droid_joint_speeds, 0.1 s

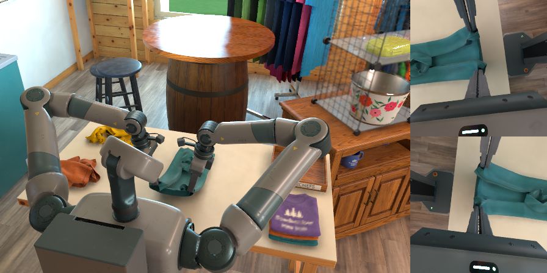R joints 123 34 -109 127 -67 61 -5, 448 -69 108, 0 24 -97, 100 -1 0, 3. L joints 119 36 -104 127 -69 66 -4, 448 73 107, 0 -24 -97, -100 1 0, 2. Torso joints 527. Base. Camera -588 -347 1045, 82 18 -55, 23 -97 2

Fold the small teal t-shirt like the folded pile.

[0.09, 0.02, 0.15, -0.24, 0.30, 0.23, -0.21, 0.98, 0.10, -0.02, 0.15, -0.23, 0.28, 0.22, -0.17, 0.99, 0.003, 0.000, 0.000, 0.00]
